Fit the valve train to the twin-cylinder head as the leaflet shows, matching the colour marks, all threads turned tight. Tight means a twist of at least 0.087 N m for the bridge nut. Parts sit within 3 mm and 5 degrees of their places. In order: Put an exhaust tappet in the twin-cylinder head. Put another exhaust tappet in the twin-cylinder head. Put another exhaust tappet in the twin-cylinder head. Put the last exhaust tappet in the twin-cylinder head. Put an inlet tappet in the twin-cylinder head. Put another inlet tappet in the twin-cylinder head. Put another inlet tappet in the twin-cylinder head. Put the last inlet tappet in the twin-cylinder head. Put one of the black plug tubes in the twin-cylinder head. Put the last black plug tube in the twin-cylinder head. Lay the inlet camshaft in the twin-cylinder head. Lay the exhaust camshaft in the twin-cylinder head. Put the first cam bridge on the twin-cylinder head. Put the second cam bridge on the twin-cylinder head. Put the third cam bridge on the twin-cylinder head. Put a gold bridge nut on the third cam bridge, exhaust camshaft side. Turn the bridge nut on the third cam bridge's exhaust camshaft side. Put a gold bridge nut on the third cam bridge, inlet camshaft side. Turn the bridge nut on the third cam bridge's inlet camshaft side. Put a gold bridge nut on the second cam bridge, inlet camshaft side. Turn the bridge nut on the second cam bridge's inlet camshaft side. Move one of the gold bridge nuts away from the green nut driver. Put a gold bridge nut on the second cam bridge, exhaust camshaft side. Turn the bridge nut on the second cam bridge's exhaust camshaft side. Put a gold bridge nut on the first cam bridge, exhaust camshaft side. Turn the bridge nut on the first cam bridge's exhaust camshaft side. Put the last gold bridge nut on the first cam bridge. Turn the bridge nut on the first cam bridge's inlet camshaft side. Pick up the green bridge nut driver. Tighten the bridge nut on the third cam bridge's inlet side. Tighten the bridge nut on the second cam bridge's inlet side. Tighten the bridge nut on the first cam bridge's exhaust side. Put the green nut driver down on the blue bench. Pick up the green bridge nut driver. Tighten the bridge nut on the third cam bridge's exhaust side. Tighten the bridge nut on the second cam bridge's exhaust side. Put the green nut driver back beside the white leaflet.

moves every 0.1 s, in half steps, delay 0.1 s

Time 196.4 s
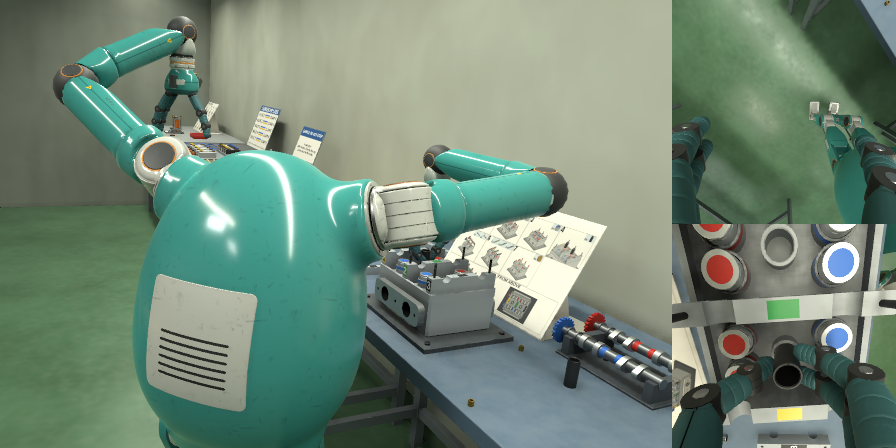C514 R560598581498600499408498460016t500484645i512516646m488516646e602543518 L403535611500600500594500465126t500575645i512426647m488426647e361512560

R500502500
hold
hold
R500500500500498500500t500504499i500496499m500497499
R500500500500496500500t500501500i500499500m500499500
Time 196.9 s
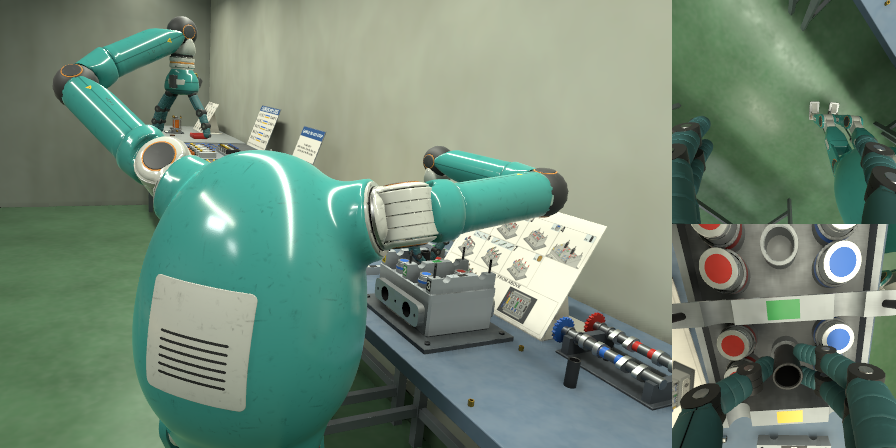C514 R560599581498600499408498460016t500484645i512516646m488516646e602543518 L403535611500600500594500465126t500575645i512426647m488426647e361512560

R500498500500494500500t500499500i500501500m500501500
R500494500500494500500t500498500i500503500m500503500
R500478500t500497500i500504500m500504500
R502456499t500501500i500500499m500499500
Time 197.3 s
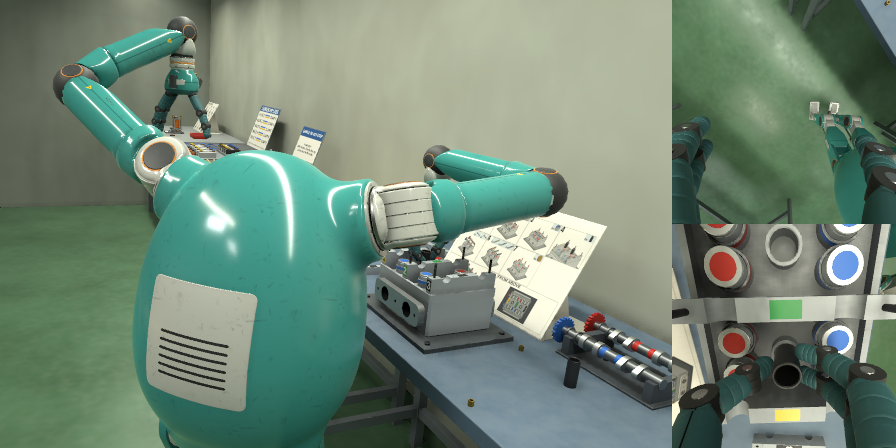C514 R560598581498600499410498456020t500482646i512518647m488518647e602543518 L403535611500600500594500465126t500575645i512426647m488426647e361512560

R507434488t500494500i500505500m500505500
R516424474t500494500i500505500
R533438453500506500500m500505500
R551464433500512500500t500497500e527472423
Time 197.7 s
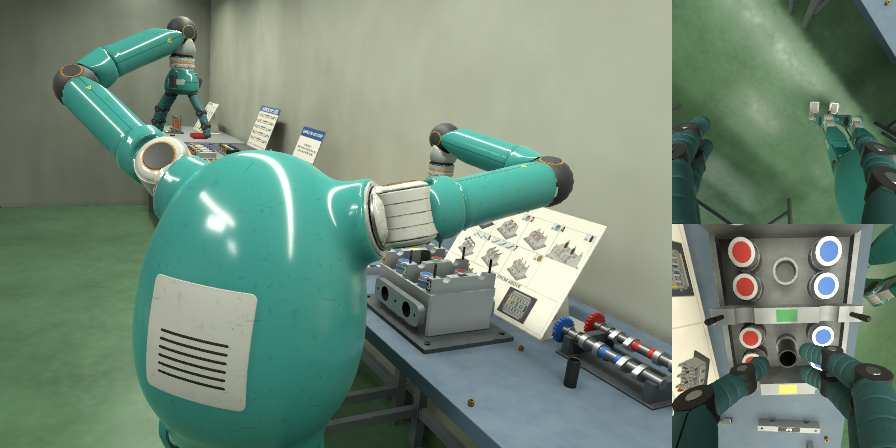C514 R564582575499600500409499458030t500476646i512523647m488523647e604536512 L403535611500600500594500465126t500575645i512426647m488426647e361512560

R558484422500518500500e529478405
R559496420500524500500t500499500m500501500e524486404
R559506420498530501500e517486401
R558512422497532499500
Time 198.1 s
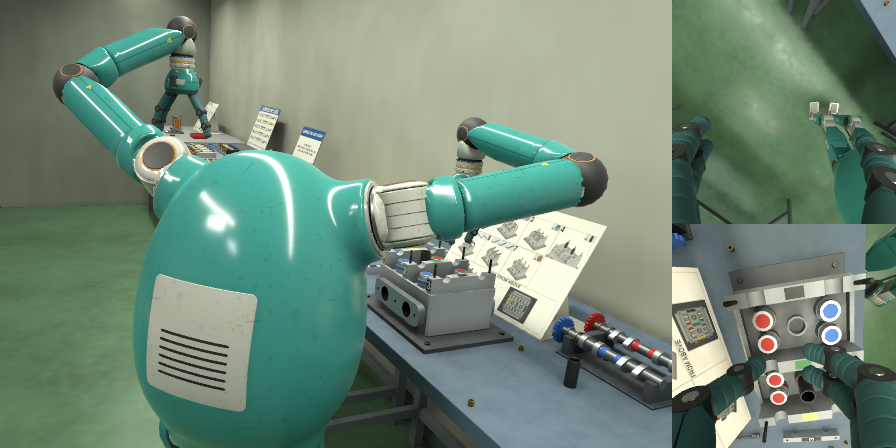C514 R576580560499600500404499472033t500475646i512524647m488524647e609533496 L403535611500600500594500465126t500575645i512426647m488426647e361511560

R558514422499532498500
R558516422500534500500
R556520423500534500500
R556524423499534498500
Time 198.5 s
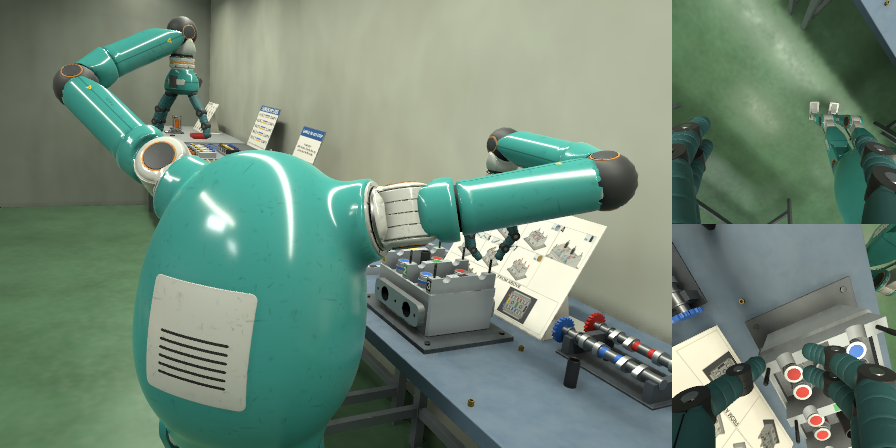C514 R589584543499600500400499497033t500475646i512524647m488525647e609529473 L403535611500600500594500465126t500575645i512426647m488426647e361512560

R557526424499532498500
R557526424500532500500
R556530425500532500500
R556532425500534500500
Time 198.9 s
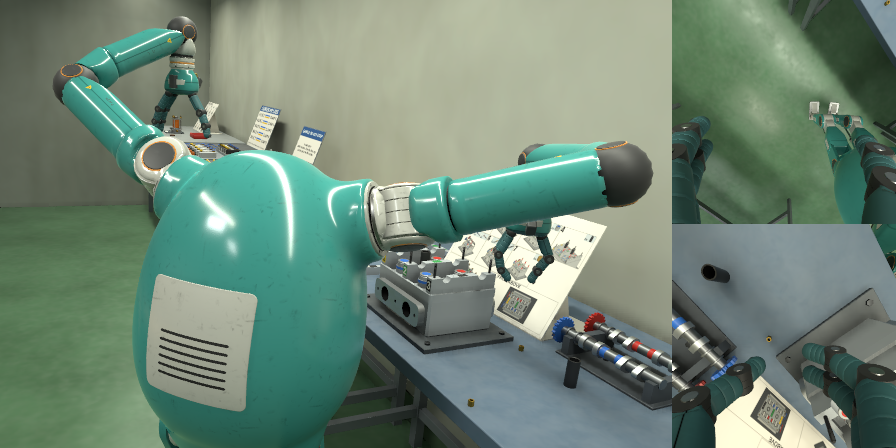C514 R602590526499600500402499522033t500475646i512524647m488525647e603524453 L403535611500600500594500465126t500575645i512426647m488426647e361512560

R555536428500534500500
R555538428499534498500
R553542429499530498500e473488465
R550546432500526500500
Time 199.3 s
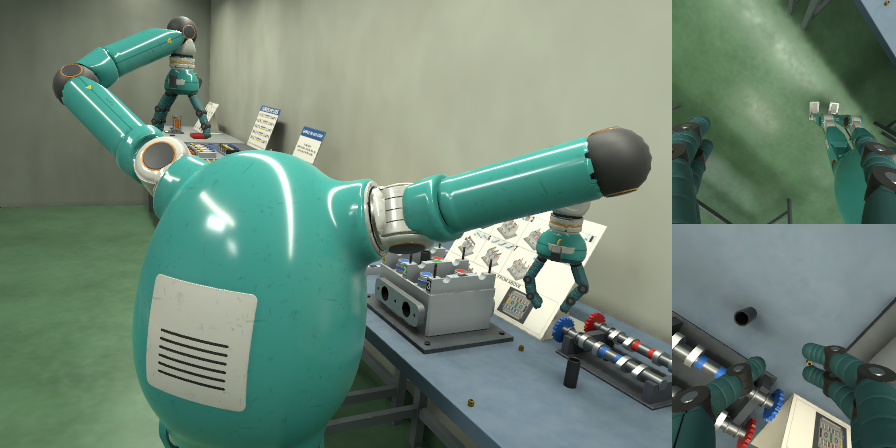C514 R614598510500600500411500546033t500475646i512524647m488525647e596518441 L403535611500600500594500465126t500575645i512426647m488426647e361512560

R542552445500520500500
R532554459499516498500
R517546479
R505534494
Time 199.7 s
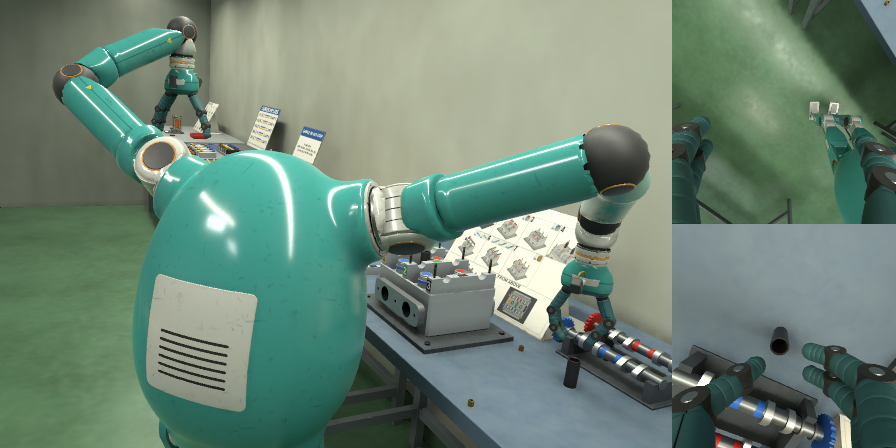C514 R622609499499600500419500558033t500474646i512524647m488525647e593517438 L403535611500600500594500465126t500575645i512426647m488426647e361512560

R500520500
hold
hold
hold
R502512499
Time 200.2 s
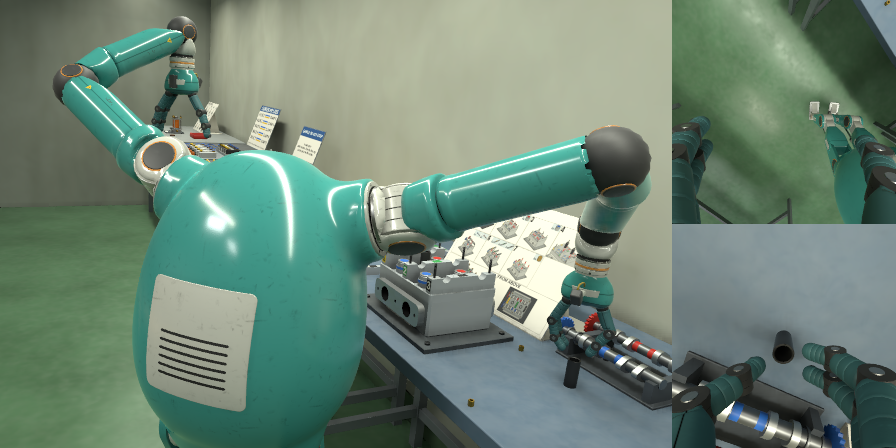C514 R623613499500600500419500558033t500474646i512524647m488525647e594518439 L403535611500600500594500465126t500575645i512426647m488426647e361512560

R502528499
R502538499
R502540499502502499500
R500534500
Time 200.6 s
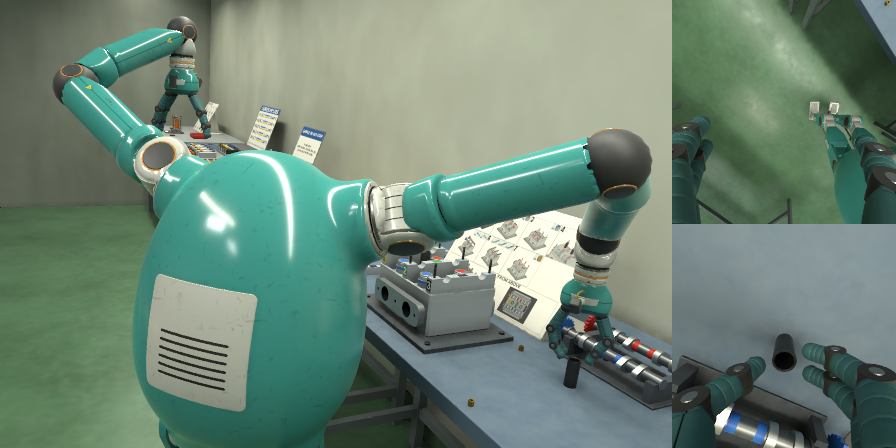C514 R623618498500600500419500558033t500474646i512524647m488525647e596519441 L403535611500600500594500465126t500575645i512426647m488426647e361512560

R500524500
R500512500
hold
hold
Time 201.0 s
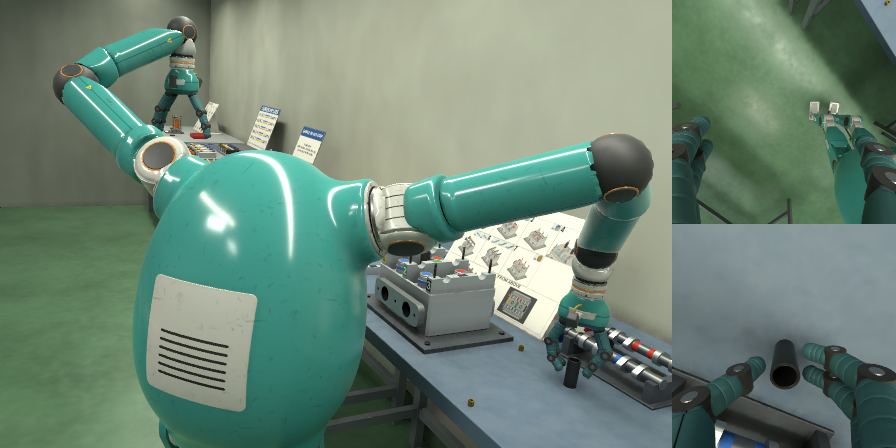C514 R623624498500600500419500559033t500474646i512524647m488525647e597520443 L403535611500600500594500465126t500575645i512426647m488426647e361512560

Rt500505500i500496500m500495500
Rt500511500i500489500m500488500
Rt500504499i500497499m500497499
Rt500503500i500498500m500497500
Rt500501500i500499500m500499500
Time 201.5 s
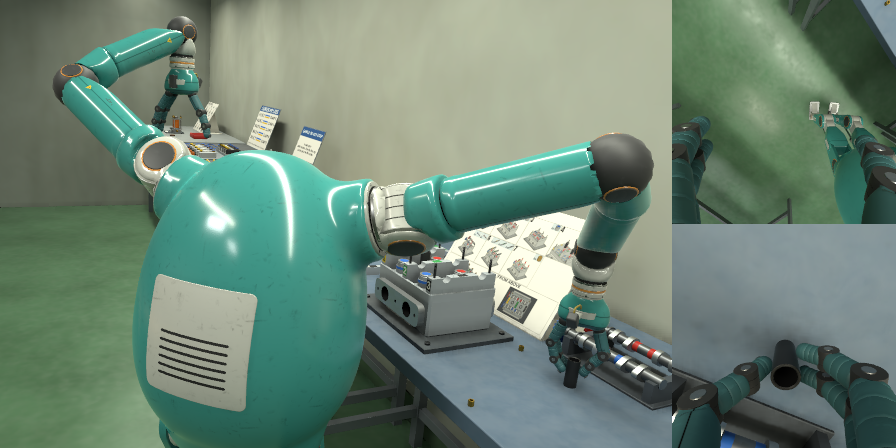C514 R623624498500600500419500559019t500482646i512518647m488517647e597520443 L403535611500600500594500465126t500575645i512426647m488426647e361512560

Rt500505499i500496499m500495499
Rt500508497i500494498m500493498
Rt500506498i500496499m500495499
hold
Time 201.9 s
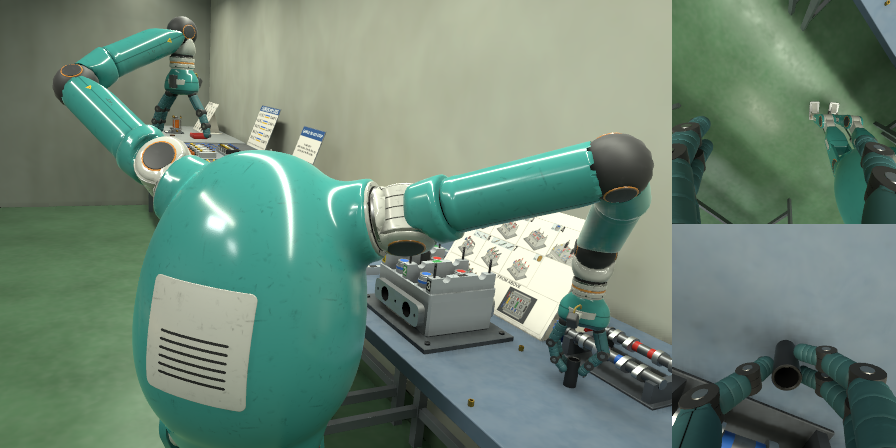C514 R623624498500600500419500559017t500483645i512516646m488517646e597520443 L403535611500600500594500465126t500575645i512426647m488426647e361512560

Rt500503499i500498500
hold
hold
R499484503
R495466506500498500500
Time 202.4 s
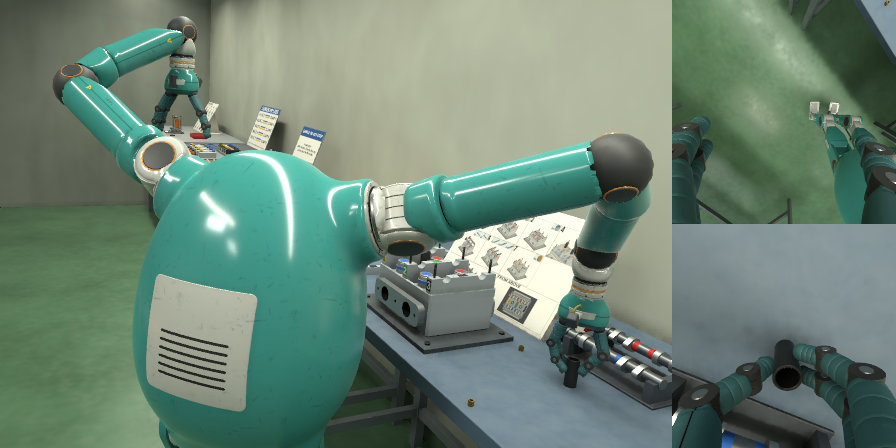C514 R623624498500600500419500559016t500483645i512516646m488517647e597520443 L403535611500600500594500465126t500575645i512426647m488426647e361512560

R482454520500494500500
R466448535500488500500
R456446549498480501500
R450444558499472503500
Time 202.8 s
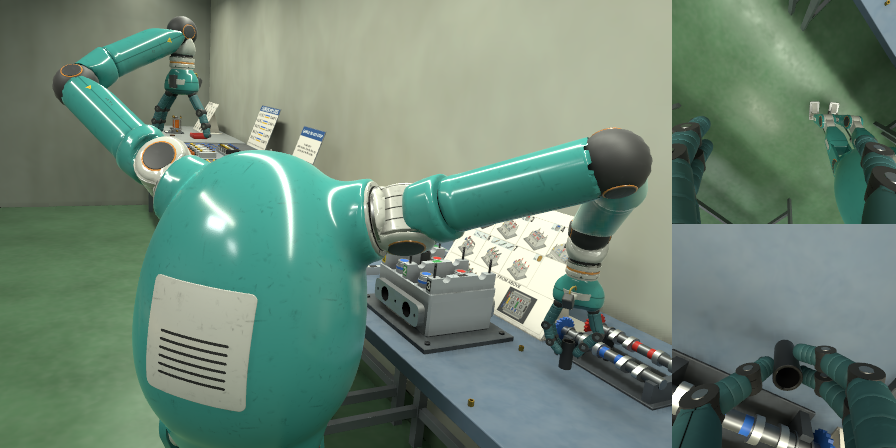C514 R619614503501600501416500555016t500483645i512516646m488517647e595519441 L403535611500600500594500465126t500575645i512426647m488426647e361512560

R449444559501466502500
R447444561501464502500t500504499i500497499m500495498
R445448562501464502500i500498499m500496498
R445450562498464501500t500503499
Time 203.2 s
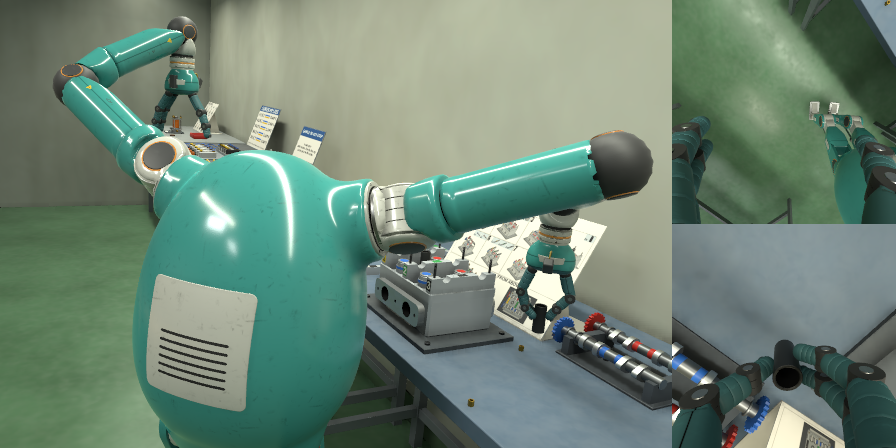C514 R608602516500600501406499533016t500483645i512516646m488517647e598520444 L403535611500600500594500465126t500575645i512426647m488426647e361511560

R446452563498464501500
R445454565501464502500
R443454566501464502500
R443458566501464502500
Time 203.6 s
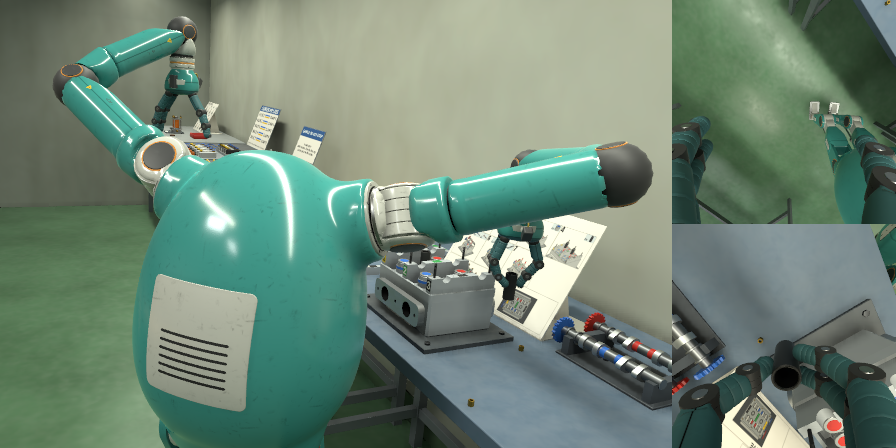C514 R595591530499600501400499506016t500483645i512516646m488516646e604524455 L403535611500600500594500465126t500575645i512426647m488426647e361512560

R443462568501462502500e521518583
R441466570501464502500e516512591
R439474571501466502500e509512598
R438490569500470500500e505516599
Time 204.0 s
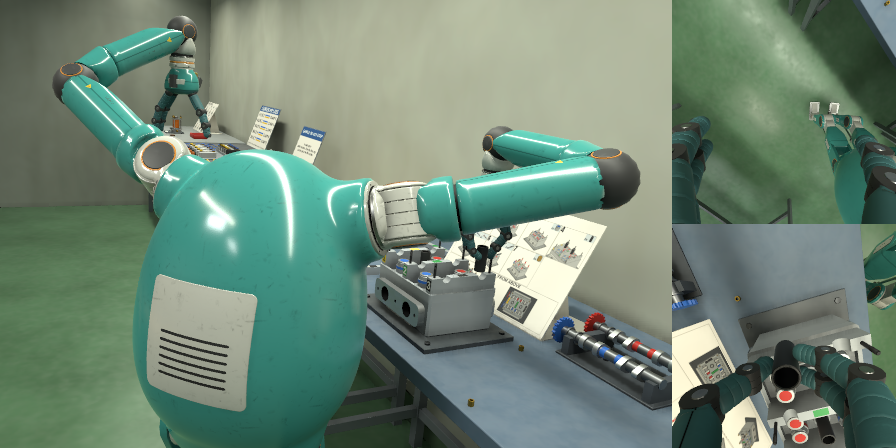C514 R582581545498600501403498478016t500483645i512516646m488516646e609528473 L403535611500600500594500465126t500575645i512426647m488426647e361511560

R450512558502478499500
R465536541501484502500
R482542520
R496534505500498500500
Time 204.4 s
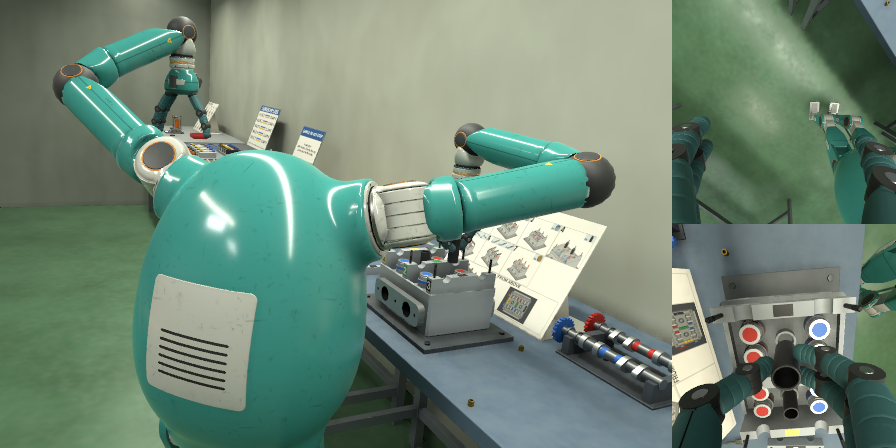C514 R571584557497600501408498460016t500483645i512516646m488516646e610533491 L403535611500600500594500465126t500575645i512426647m488426647e361511560

R500520500
hold
hold
hold
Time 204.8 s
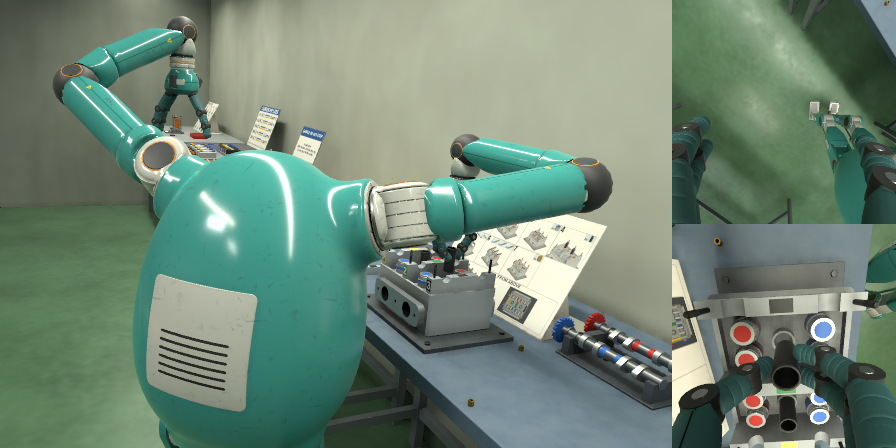C514 R570589558497600501409498459016t500483645i512516646m488516646e610534492 L403535611500600500594500465126t500575645i512426647m488426647e361511560

R500502500
R500508500499500498500
R501510502498500497500
R501510502498500497500
R501512502498500497500
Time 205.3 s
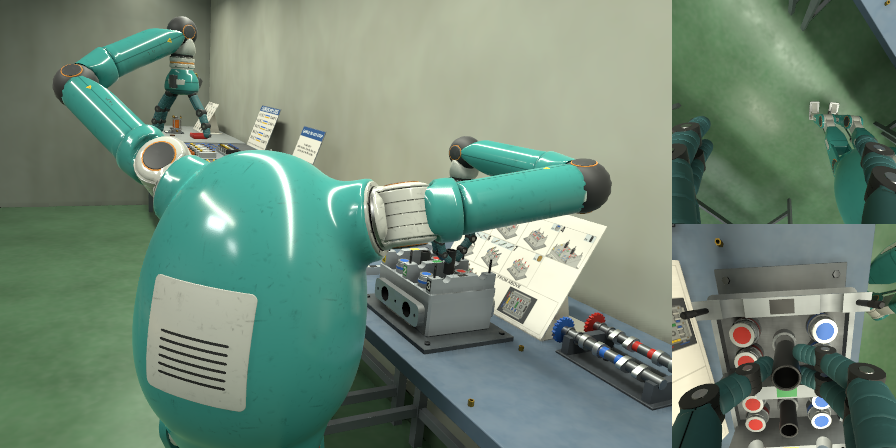C514 R571590558499600500409499459016t500483645i512516646m488516646e610535493 L403535611500600500594500465126t500575645i512426647m488426647e361511560

R500512500497500495500
R499512503495500496500
R498510504493500497500
R498508504489500495500
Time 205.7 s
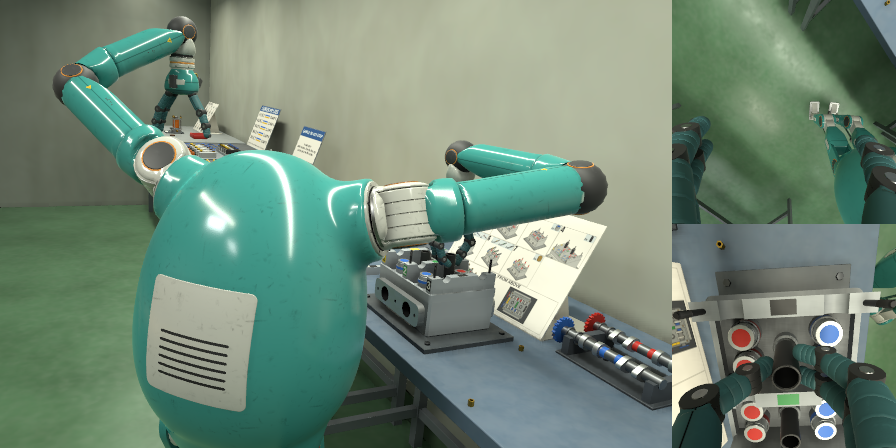C514 R571593558502600496409500459016t500483645i512516646m488516646e609536496 L403535611500600500594500465126t500575645i512426647m488426647e361511560

R499508506485500493500
R499506506487500495500
R498504501
R500504500
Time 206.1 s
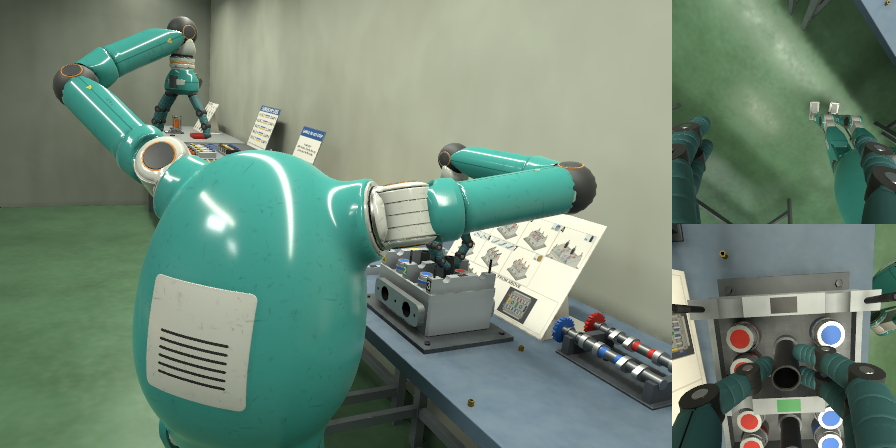C514 R570594559505599487409500459016t500483645i512516646m488516646e608538503 L403535611500600500594500465126t500575645i512426647m488426647e361511560

R500502500
R498500504
hold
R499502503503500501500
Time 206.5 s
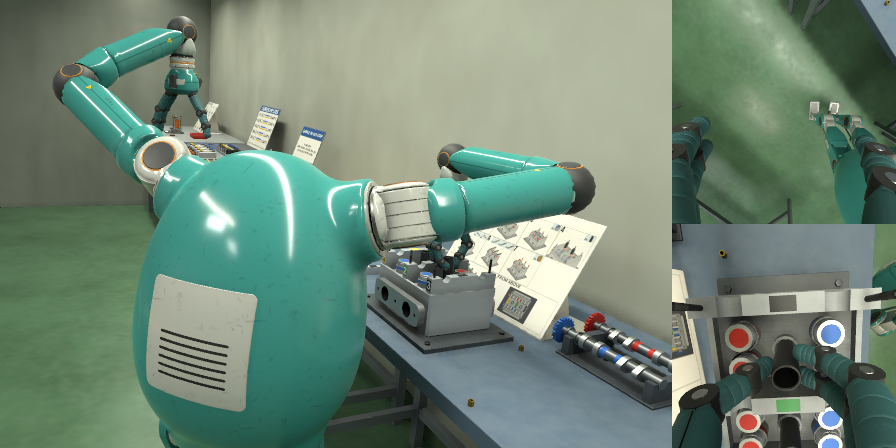C514 R570595559505599487409500459016t500483645i512516646m488516646e608538503 L403535611500600500594500465126t500575645i512426647m488426647e361511560

R500502500507500503500
R501502497509500503500
R502500496511500505500
R502500496512500507500
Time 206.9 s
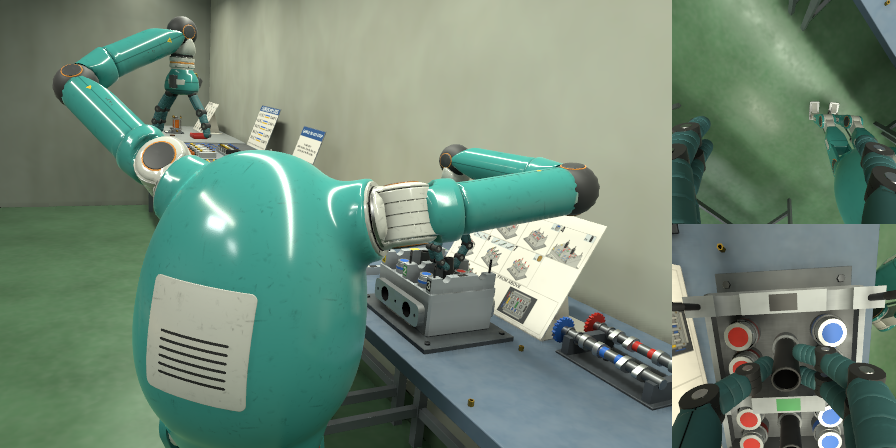C514 R570595559504600493409500459016t500483645i512516646m488516646e608538501 L403535611500600500594500465126t500575645i512426647m488426647e361511560

R503502493513500505500
R503504493511500505500
R502504496
R502506499
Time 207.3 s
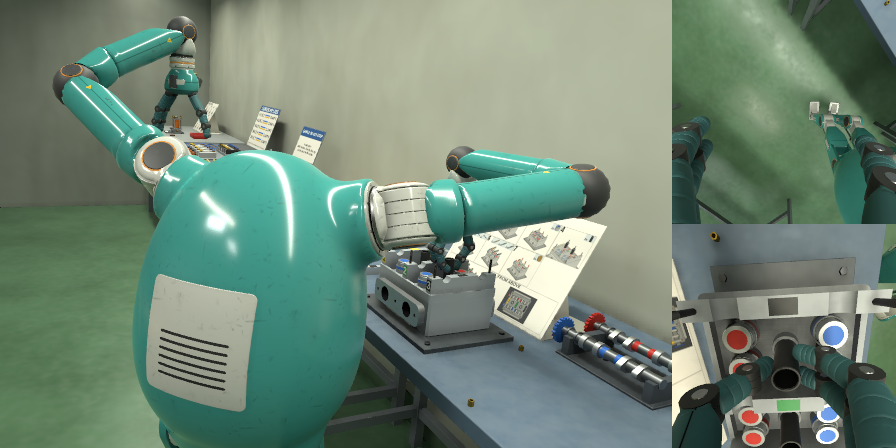C514 R571596558500600501409500459016t500483645i512516646m488516646e610537494 L403535611500600500594500465126t500575645i512426647m488426647e361511560

R500508500
R500510500
R500512500
R500510500
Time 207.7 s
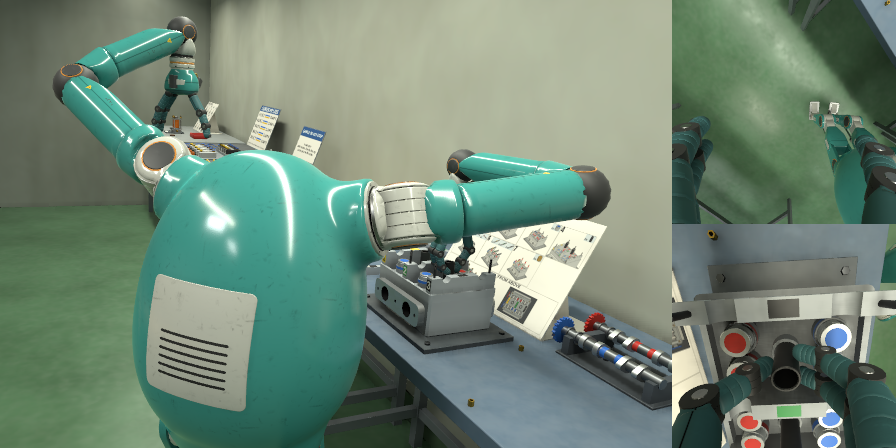C514 R571598558499600500409500459016t500483645i512516646m488516646e610538494 L403535611500600500594500465126t500575645i512426647m488426647e361511560

R500508500
R500506500
hold
Rt500504499i500498500
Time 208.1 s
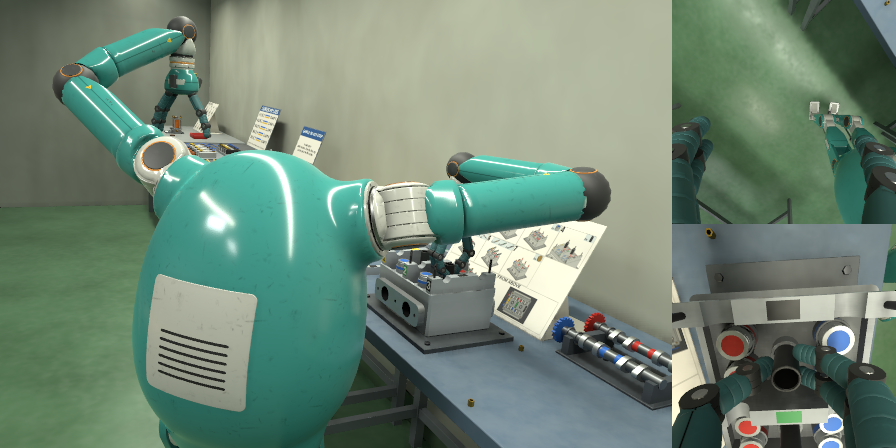C514 R571599558499600501409500459016t500483645i512516646m488516646e610539493 L403535611500600500594500465126t500575645i512426647m488426647e361511560

Rt500505498
Ri500497499m500496499
Rt500502499i500498499m500498499
R500502500500496500500t500499500i500500499m500499500
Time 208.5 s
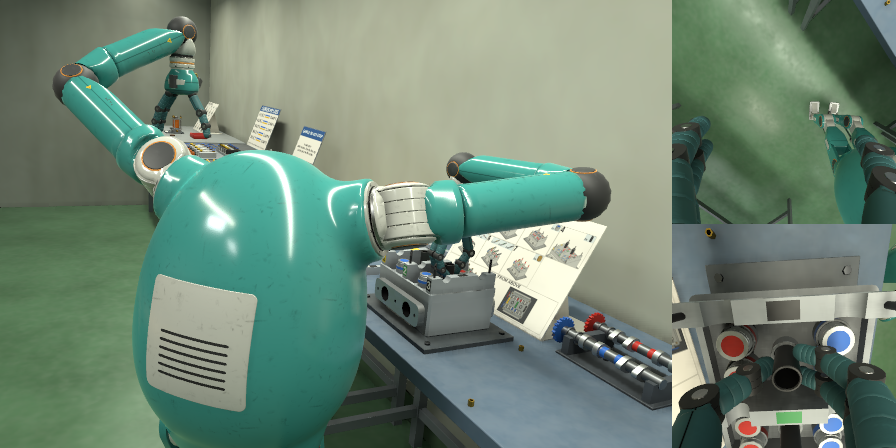C514 R571599558499600501409500459016t500484645i512516646m488516646e610539493 L403535611500600500594500465126t500575645i512426647m488426647e361511560

R500502500500494500500t500498500i500502500m500502500
R501500502500496500500t500497500i500503500m500503500
R500486500500496500500t500497500i500503500m500504500
R500464500t500499500i500501500m500501500
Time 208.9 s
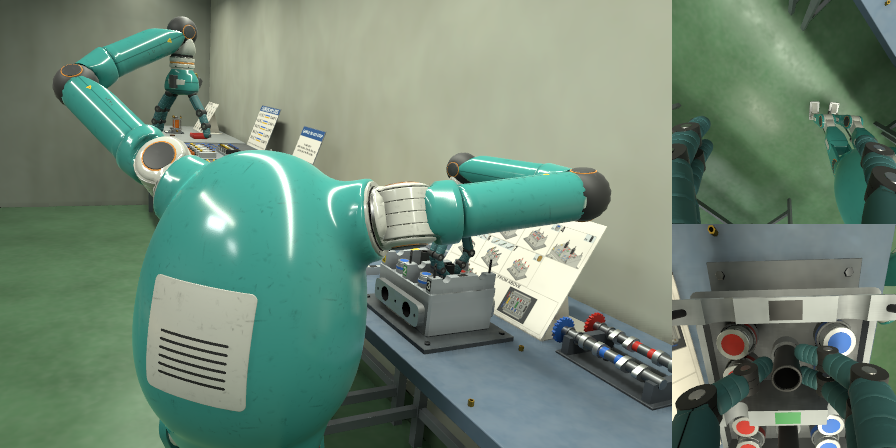C514 R571599558499600500410500456020t500481645i512518646m488518646e610539493 L403535611500600500594500465126t500575645i512426647m488426647e361511560

R507440495t500491500i500509500m500509500e496470491
R519422489t500486500i500514501m500514500
R542432476i500514501
R566460462502502499500t500491501
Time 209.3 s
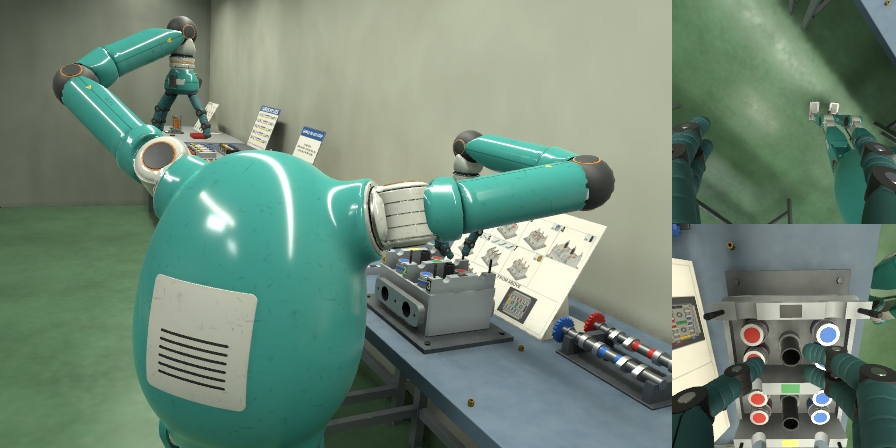C514 R574585557500600501410500456040t500471645i512527646m488528646e610533491 L403535611500600500594500465126t500575645i512426647m488426647e361511560

R582486453m500504500
R588502452503502498500t500498500
R588512452505502497500
R585520451505500497500
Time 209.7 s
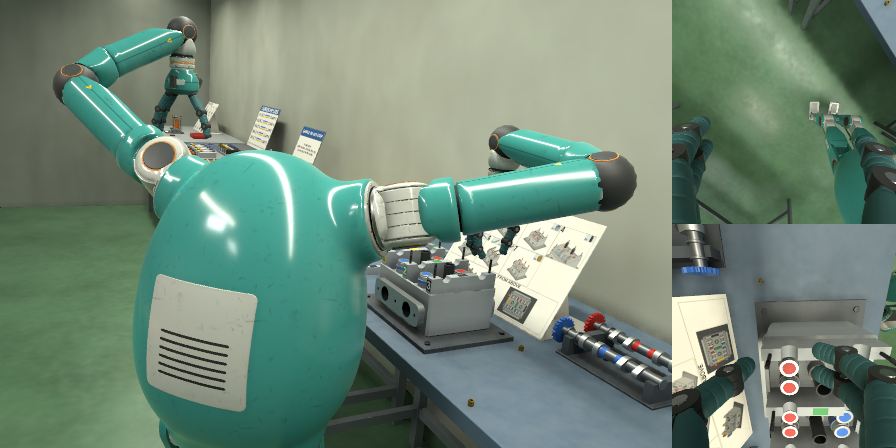C514 R592582547501600503410502457052t500465646i512533646m488534646e610530474 L403535611500600500594500465126t500575645i512426647m488426647e361511560

R585526451507500495500
R586528453507502495500
R584530452504502495500
R584532452505502494500
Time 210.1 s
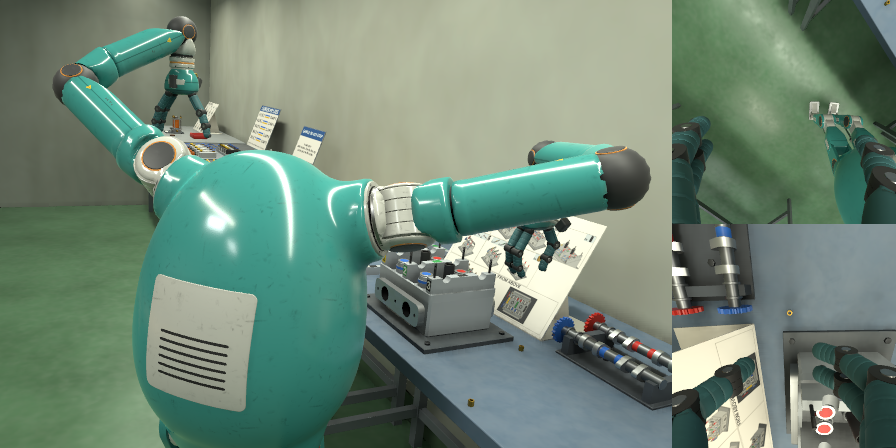C514 R611588536503600507410506458052t500465645i512533646m488534646e606526458 L403535611500600500594500465126t500575645i512426647m488426647e361511560

R580534455507502495500
R582538456507502495500
R582540456507502495500
R580542455505502497500
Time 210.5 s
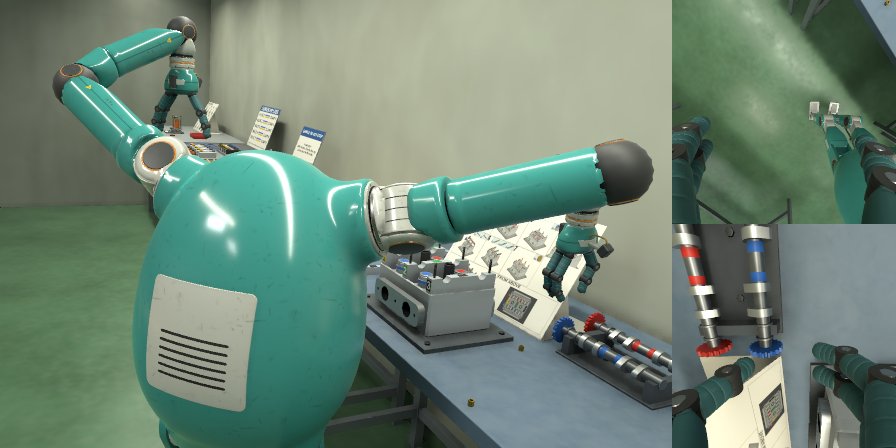C514 R630596526507599512409511459052t500465645i512533646m488534646e602523450 L403535611500600500594500465126t500575645i512426647m488426647e361511560

R572544460503502498500
R559544466503502498500
R542542476
R519536489
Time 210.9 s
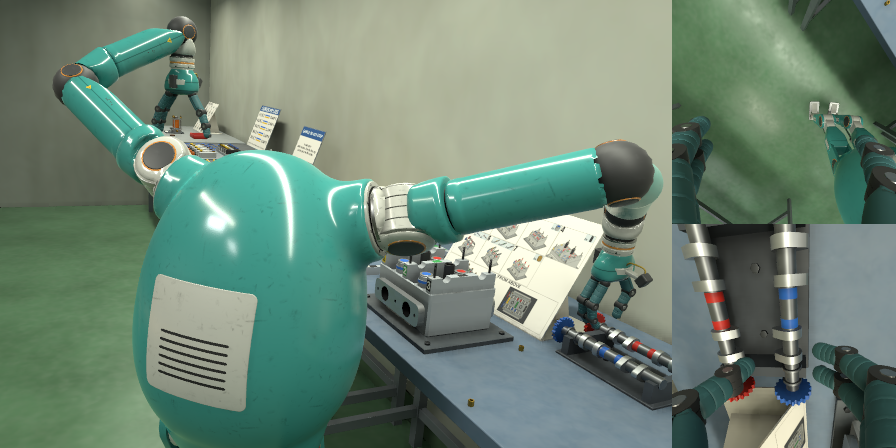C514 R644606518508599514409513461052t500465645i512533646m488534646e602523449 L403535611500600500594500465126t500575645i512426647m488426647e361511560

R504524499
R498510501
hold
R500500500
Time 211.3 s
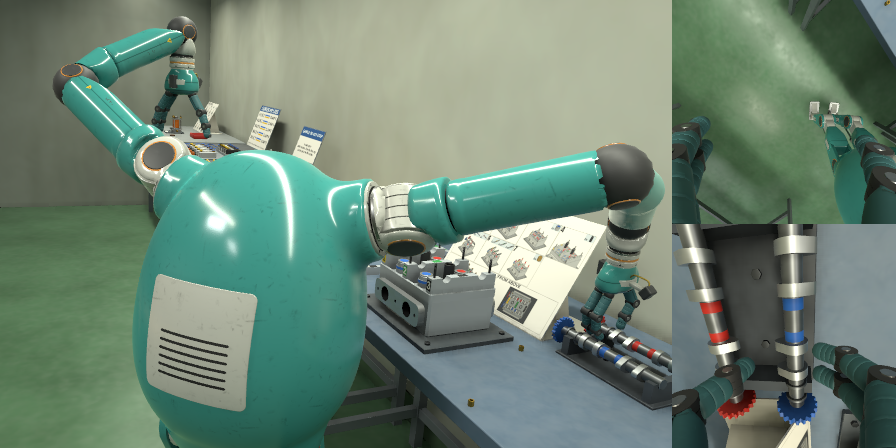C514 R646610517508599515409513461052t500465645i512533646m488534646e603524450 L403535611500600500594500465126t500575645i512426647m488426647e361511560

hold
R500506500502500499500
R498516501
R499526503
R499532503501500497500
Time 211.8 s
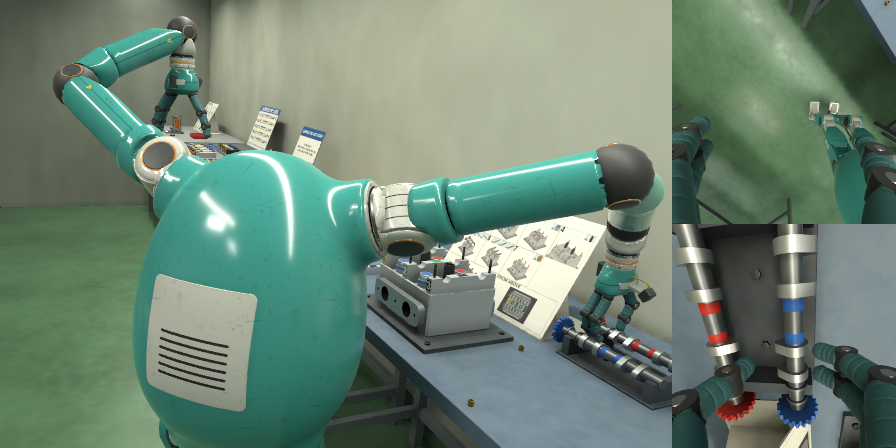C514 R646612517509598515409514461052t500465645i512533646m488534646e603524450 L403535611500600500594500465126t500575645i512426647m488426647e361511560

R500534500
R500536500
R502530499502500499500
R500520500
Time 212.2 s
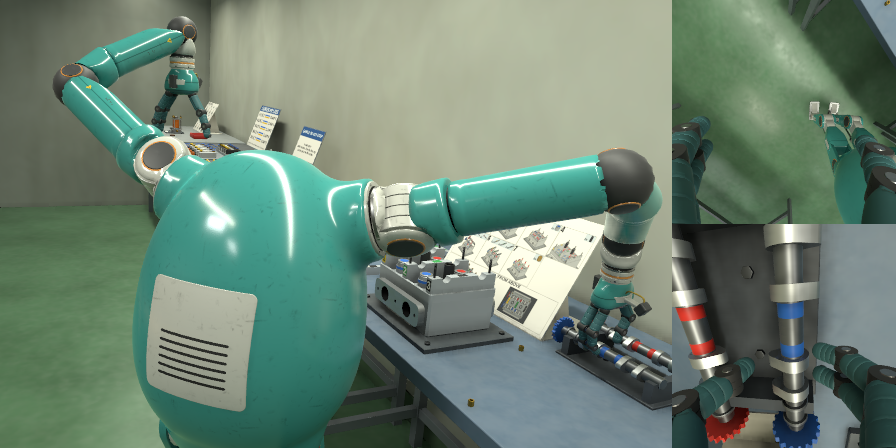C514 R645620518510598515409515461052t500465645i512533646m488534646e604527452 L403535611500600500594500465126t500575645i512426647m488426647e361511560

R500512500501500497500
hold
hold
Ri500499500
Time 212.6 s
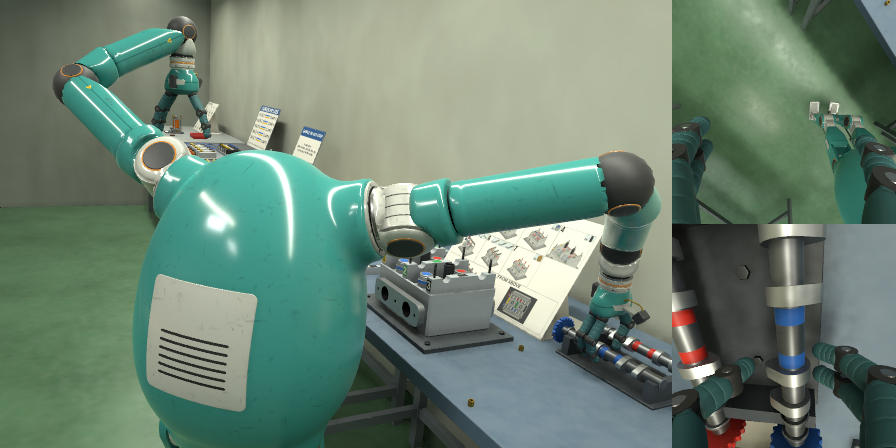C514 R646623518511598516409517461052t500465645i512533646m488534646e605527453 L403535611500600500594500465126t500575645i512426647m488426647e361511560

Rt500505500i500495500m500495500
hold
Ri500495500
Rt500505500i500495500m500496500
Rt500505500i500495500m500496500
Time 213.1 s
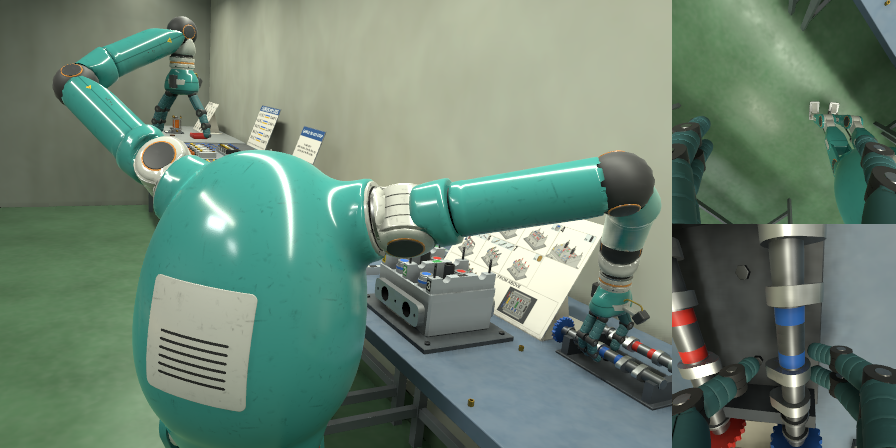C514 R646623518511598516409517461043t500469645i512529647m488530646e605527453 L403535611500600500594500465126t500575645i512426647m488426647e361511560

Ri500495500m500499500
Rt500504500i500495500m500501500
Rt500504500i500495500
Rt500504500i500495500
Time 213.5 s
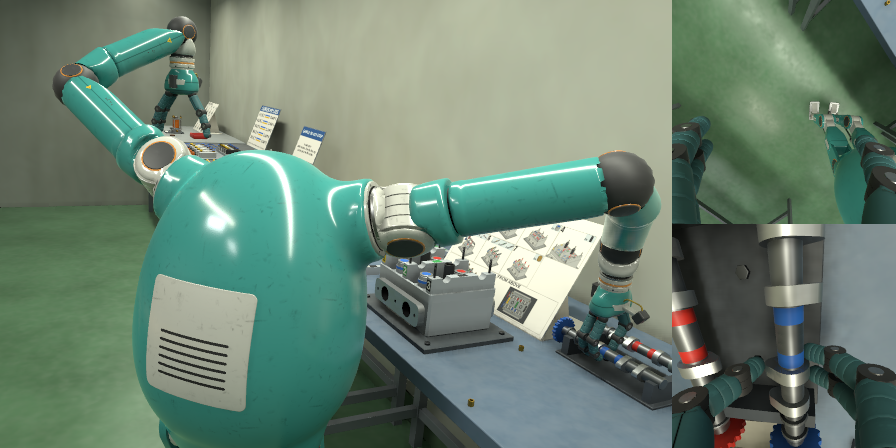C514 R646623518511598516409517461035t500475645i512524647m488529646e605527453 L403535611500600500594500465126t500575645i512426647m488426647e361511560

Rt500501500i500499500m500499500
Rt500511496i500490497m500490498
Rt500522491i500482493m500482495
Rt500528487i500476490m500477493
Rt500521491i500482493m500484495
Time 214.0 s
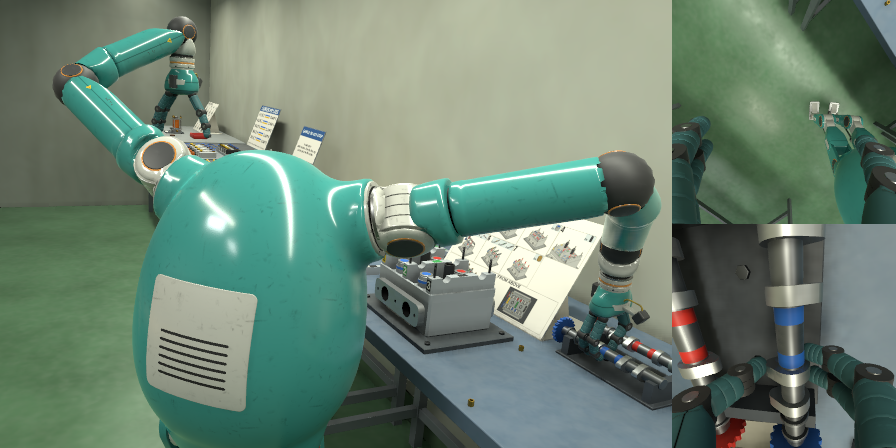C514 R646623518511598516409517461031t500477645i512522647m488527646e605527453 L403535611500600500594500465126t500575645i512426647m488426647e361511560

Rt500522491i500480493m500483495
Rt500524490i500478492m500481495
Rt500527488i500476491m500479494
hold
Rm500479493
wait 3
R499488498
R499476498
R498456501
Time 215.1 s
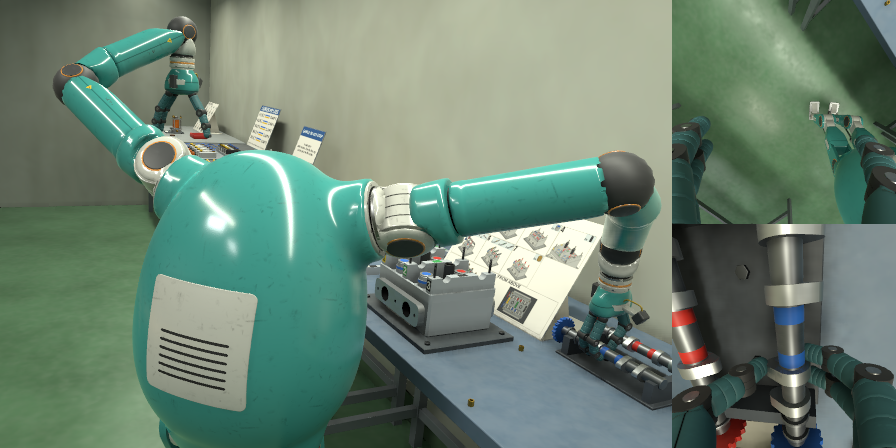C514 R646623518511598516409517462029t500478644i512522647m488526646e605527453 L403535611500600500594500465126t500575645i512426647m488426647e361511560

R497438499
R494426502
R486422507i500474489e487488477
R469410519
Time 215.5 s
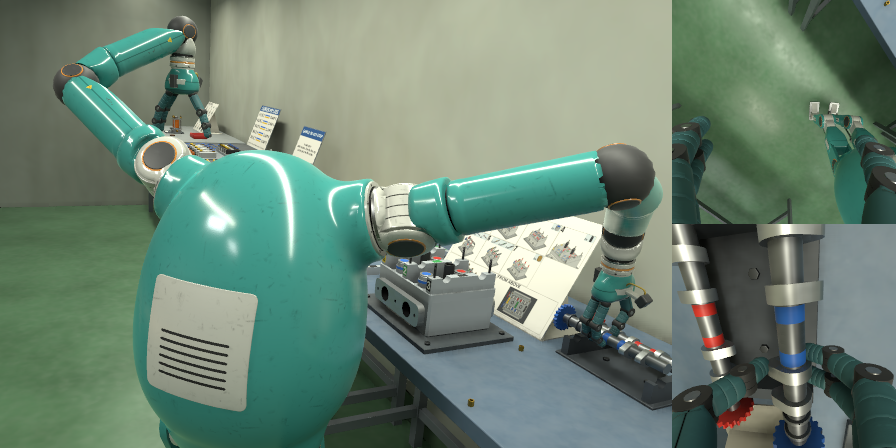C514 R645612518511598516409517461028t500479644i512523647m488525646e602524450 L403535611500600500594500465126t500575645i512426647m488426647e361511560

R453408527498500501500
R439420535
R429432541498500501500
R424440545498500501500
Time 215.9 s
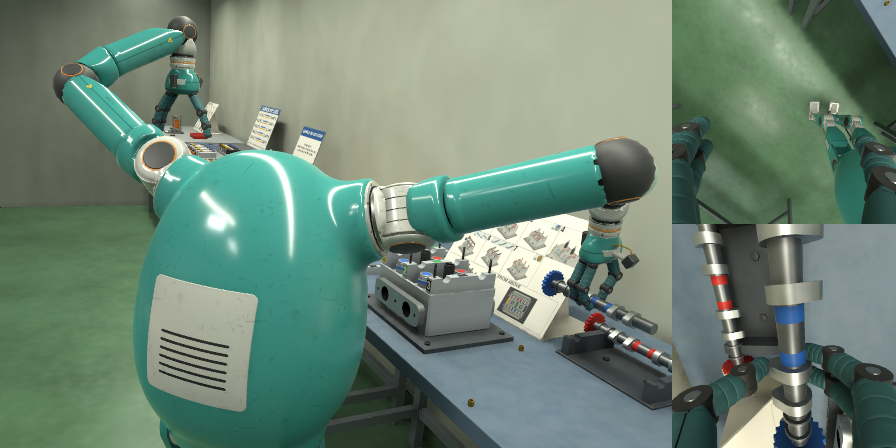C514 R636595523511598516409517461028t500479644i512523647m488525646e600522446 L403535611500600500594500465126t500575645i512426647m488426647e361511560

R421448544496500501500
R420456545
R417462549498502501500
R417466549498502501500
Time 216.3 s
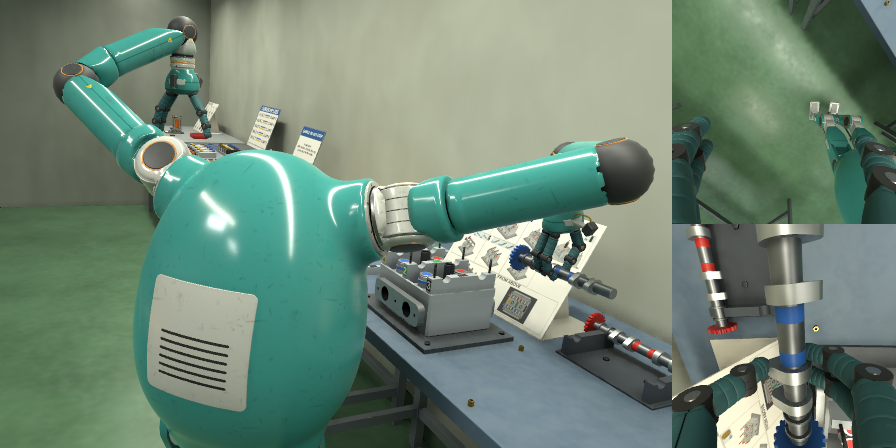C514 R619585533512598514409516461028t500479644i512523647m488525646e602522450 L403535611500600500594500465126t500575645i512426647m488426647e361511560

R416468550
R413472550498500501500
R415476549497500502500
R413480550e517514588
